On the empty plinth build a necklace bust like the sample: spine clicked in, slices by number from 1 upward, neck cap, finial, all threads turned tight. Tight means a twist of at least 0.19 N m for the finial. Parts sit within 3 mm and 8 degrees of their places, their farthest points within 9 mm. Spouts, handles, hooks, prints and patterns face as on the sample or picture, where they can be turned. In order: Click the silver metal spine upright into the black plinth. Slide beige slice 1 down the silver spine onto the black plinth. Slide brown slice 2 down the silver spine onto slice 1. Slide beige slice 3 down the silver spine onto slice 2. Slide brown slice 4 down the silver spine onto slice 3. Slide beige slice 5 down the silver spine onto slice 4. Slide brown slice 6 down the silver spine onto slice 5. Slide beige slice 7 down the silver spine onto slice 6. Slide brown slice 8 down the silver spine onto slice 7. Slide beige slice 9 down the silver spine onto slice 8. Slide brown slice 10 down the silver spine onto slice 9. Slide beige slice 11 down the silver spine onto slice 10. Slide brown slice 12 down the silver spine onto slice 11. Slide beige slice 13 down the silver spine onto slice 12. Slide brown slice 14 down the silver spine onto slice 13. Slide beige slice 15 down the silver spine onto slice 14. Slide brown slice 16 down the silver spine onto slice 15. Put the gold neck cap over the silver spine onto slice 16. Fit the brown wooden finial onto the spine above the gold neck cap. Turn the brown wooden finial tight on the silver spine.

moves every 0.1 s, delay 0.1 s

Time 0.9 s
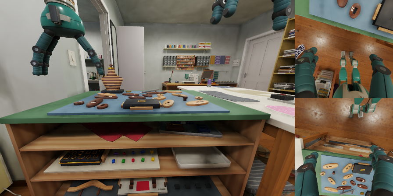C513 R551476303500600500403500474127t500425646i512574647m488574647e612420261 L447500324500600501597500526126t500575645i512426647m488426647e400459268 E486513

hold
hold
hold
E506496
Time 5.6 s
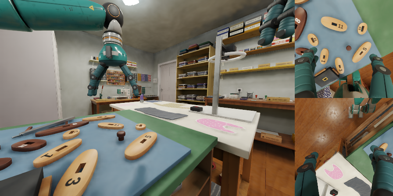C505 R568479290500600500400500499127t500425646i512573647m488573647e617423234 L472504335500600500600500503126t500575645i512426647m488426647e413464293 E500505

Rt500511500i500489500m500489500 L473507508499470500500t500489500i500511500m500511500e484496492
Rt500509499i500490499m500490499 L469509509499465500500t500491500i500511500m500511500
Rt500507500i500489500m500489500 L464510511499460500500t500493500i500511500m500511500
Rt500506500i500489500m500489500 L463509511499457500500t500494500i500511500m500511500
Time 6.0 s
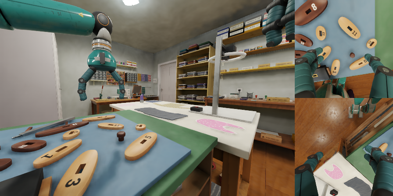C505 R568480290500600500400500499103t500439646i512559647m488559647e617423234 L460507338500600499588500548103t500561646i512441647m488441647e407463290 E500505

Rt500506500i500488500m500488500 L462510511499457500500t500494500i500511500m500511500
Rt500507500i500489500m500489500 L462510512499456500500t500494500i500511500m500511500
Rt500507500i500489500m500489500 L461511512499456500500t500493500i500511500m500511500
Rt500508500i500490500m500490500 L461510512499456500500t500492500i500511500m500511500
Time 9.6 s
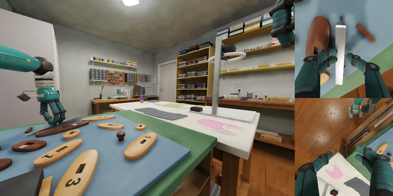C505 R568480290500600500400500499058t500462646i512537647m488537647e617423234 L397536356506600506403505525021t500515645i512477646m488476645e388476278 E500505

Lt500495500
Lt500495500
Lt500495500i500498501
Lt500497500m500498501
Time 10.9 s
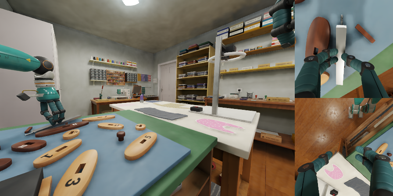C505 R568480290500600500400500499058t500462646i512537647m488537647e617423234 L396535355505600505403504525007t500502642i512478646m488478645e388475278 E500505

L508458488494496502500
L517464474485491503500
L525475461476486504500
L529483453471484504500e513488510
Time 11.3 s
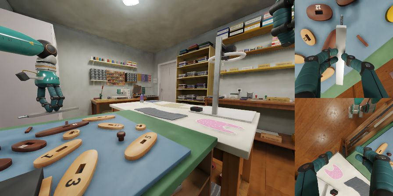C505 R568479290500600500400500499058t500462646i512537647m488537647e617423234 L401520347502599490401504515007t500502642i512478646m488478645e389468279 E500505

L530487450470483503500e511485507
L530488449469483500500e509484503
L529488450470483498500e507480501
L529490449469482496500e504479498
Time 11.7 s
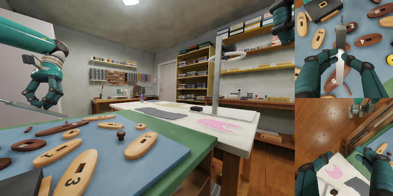C505 R568479290500600500400500499058t500462646i512537647m488537646e617423234 L414513325508587450401502489007t500502642i512478646m488478646e394462281 E500505

L529489448469482494500e498483494
L529489447470482491500e488494489
L529490446470482489500e480503484
L529490446470481487500
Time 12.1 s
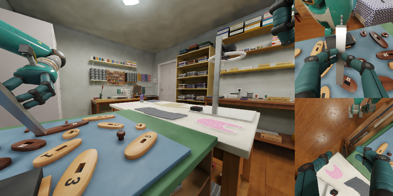C505 R568479290500600500400500499058t500462646i512537646m488537646e617423234 L427508302531557423407501464007t500502642i512478646m488478646e392455279 E500505

L529490447472481486500
L528494450475483485500
L525498454478484486500
L518507466483488489500
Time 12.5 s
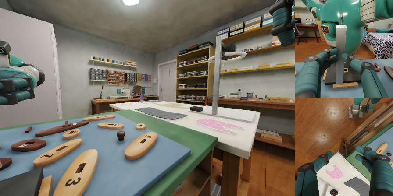C505 R568479290500600500400500499058t500462646i512537647m488537647e617423234 L440503280558517420419501442007t500502642i512478646m488478646e381458268 E500505

L512515479489492492500
L507515490495496495500
L503508497
L501504500500499500500
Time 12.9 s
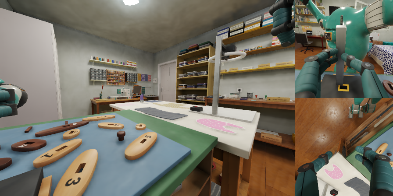C505 R568479290500600500400500499058t500462646i512537647m488537646e617423234 L445507272566499425425500434007t500502642i512478646m488478645e377463264 E500505

L500504500
hold
hold
L499505500
L497506500
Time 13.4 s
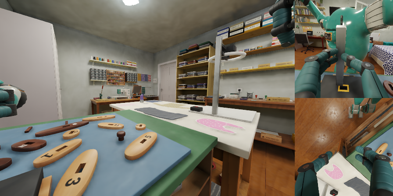C505 R568479290500600500400500499058t500462646i512537646m488537646e617423234 L445507272566499425425500434007t500502642i512478646m488478645e377463264 E500505

L496507500501500502500
L494508500
L500500500500500500500
hold
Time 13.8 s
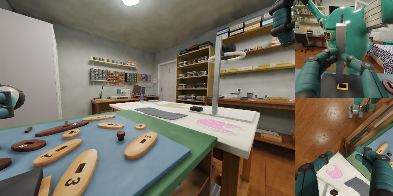C505 R568479290500600500400500499058t500462646i512537646m488537646e617423234 L444508272566500425425501434007t500502642i512478646m488478646e376464263 E500505

hold
hold
hold
hold
hold
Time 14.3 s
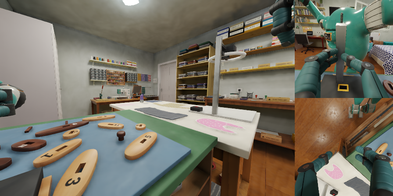C505 R568479290500600500400500499058t500462646i512537647m488537646e617423234 L444507272566499425425501434007t500502642i512478646m488478646e376463263 E500505

hold
L500501500
L500502500
L500502500
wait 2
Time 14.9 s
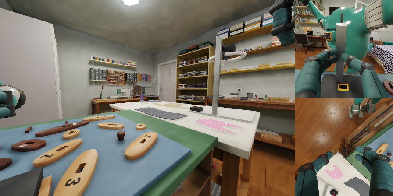C505 R568479290500600500400500499058t500462646i512537647m488537646e617423234 L444508272566499425425501434007t500502642i512478646m488478646e377464264 E500505

hold
L499502500
L498504499
L497505499
L500500500500500500500
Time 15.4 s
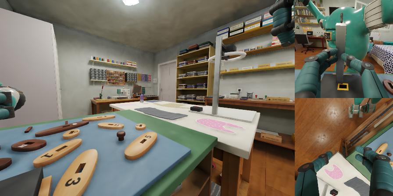C505 R568479290500600500400500499058t500462646i512537647m488537647e617423234 L444508272566499425425501434007t500502642i512478646m488478646e376464264 E500505

hold
hold
hold
hold
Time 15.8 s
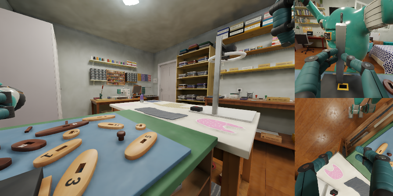C505 R568479290500600500400500499058t500462646i512537646m488537646e617423234 L444508272566499425425501434007t500502642i512478646m488478646e376464264 E500505

hold
L500505500
L500509500
L500510500500500501500
L500508501
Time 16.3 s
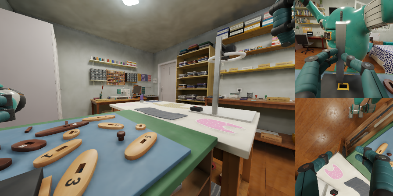C505 R568479290500600500400500499058t500462646i512537647m488537647e617423234 L444509272566498425425501434007t500502642i512478646m488478646e377465264 E500505

hold
hold
hold
hold
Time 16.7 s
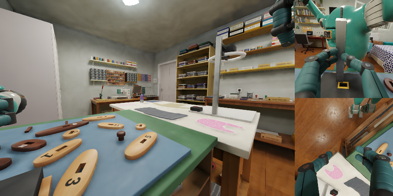C505 R568479290500600500400500499058t500462646i512537647m488537646e617423234 L444510272566498425425501434007t500502642i512478646m488478646e377465265 E500505

L498503500
L497504499
L496506498501499501500
L495506498501500502500
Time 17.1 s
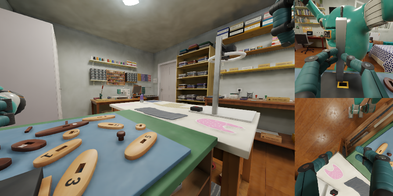C505 R568479290500600500400500499058t500462646i512537646m488537646e617423234 L444511272566498425425501434007t500502642i512478646m488478646e377466265 E500505

L494507498
L494507499501500502500
L495508499
L497508499
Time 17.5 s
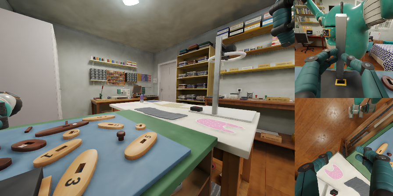C505 R568479290500600500400500499058t500462646i512537647m488537647e617423234 L442512272566500425425501434002t500499641i512476647m488485643e376466264 E500505

L499508500t500483488i500527489m500508497
L500509500
L500509500
L500509500
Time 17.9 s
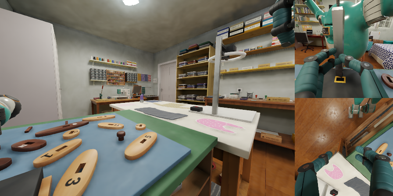C505 R568479290500600500400500499058t500462646i512537647m488537646e617423234 L441515271566500425425501434000t500496639i512474648m488491641e376467264 E500505

L500509500
L500509499
L499509500
L499509500
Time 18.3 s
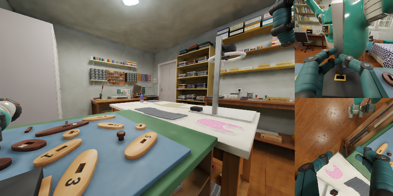C505 R568479290500600500400500499058t500462646i512537647m488537647e617423234 L441517271566500425425501434000t500496639i512474648m488491641e377468265 E500505

L500509500
hold
hold
hold
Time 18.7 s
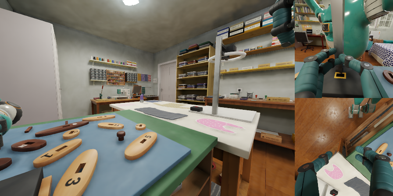C505 R568479290500600500400500499058t500462646i512537646m488537646e617423234 L441519271566500425425501434000t500496639i512474648m488491641e377469266 E500505

hold
L500505500
L500508500
L500509500
L499509499
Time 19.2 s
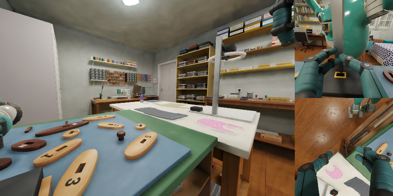C505 R568479290500600500400500499058t500462646i512537647m488537647e617423234 L442520272566500425425501434000t500496639i512474648m488491641e377470266 E500505

L499509499
L500510500
L500510500
L500509500
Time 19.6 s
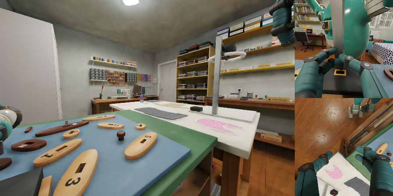C505 R568479290500600500400500499058t500462646i512537646m488537647e617423234 L441522271566500425425501434000t500496638i512474648m488491641e378471267 E500505

L500509499
L500509499
L500508499
L500506500
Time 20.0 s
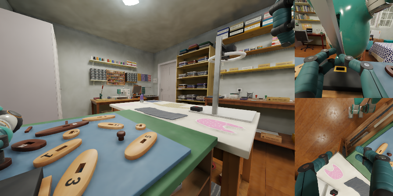C505 R568479290500600500400500499058t500462646i512537647m488537647e617423234 L441526271566501425425500434000t500496638i512474648m488491641e378473268 E500505

L500506500
L500505500t500485490i500527489m500511496
L500503500t500487493i500514495m500512496
Lt500487492
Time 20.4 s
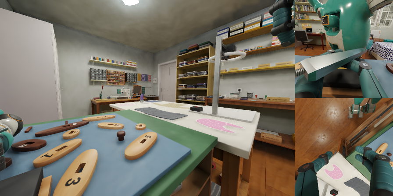C505 R568479290500600500400500499058t500462646i512537646m488537646e617423234 L441528271566501425425501434000t500491636i512490642m488491641e379474268 E500505

Lt500487491i500514494m500513495
Lt500487490i500515493m500515494
R500500500
Lt500490493i500512495m500511496
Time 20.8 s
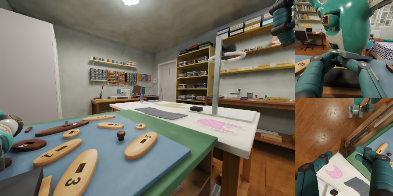C505 R568479290500600500400500499058t500462646i512537647m488537646e617423234 L442528271566501425425501434000t500490637i512491643m488491642e379474269 E500505

Lt500515508i500495503m500494504
L500502500i500498503m500497504
L500504500t500513507i500500502m500499503
L500506500i500503501m500502501
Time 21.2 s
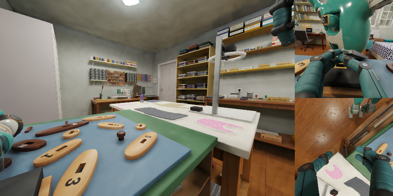C505 R568479290500600500400500499058t500462646i512537647m488537646e617423234 L442529271566501425425501434000t500497641i512489646m488489645e379475269 E500505

L500505500i500504500m500505500
L500502500i500504500m500505500
Li500505500m500505500
L500500500t500499500i500501500m500501500
